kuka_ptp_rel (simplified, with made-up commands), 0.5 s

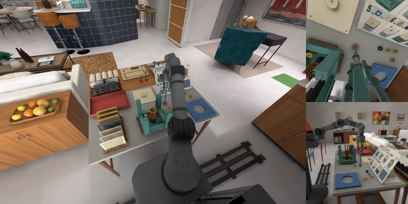R joints 27 -6 61 46 -25 87 -107, 666 -254 179, 0 1 -100, 86 -51 0, 34. Torso joints 800. Base. Camera 13 139 853, 62 -25 -74, -37 -93 0

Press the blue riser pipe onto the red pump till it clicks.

PTP_REL {A1 0.22, A2 -0.20, A3 3.44, A4 2.40, A5 2.79, A6 -7.37, A7 2.66}
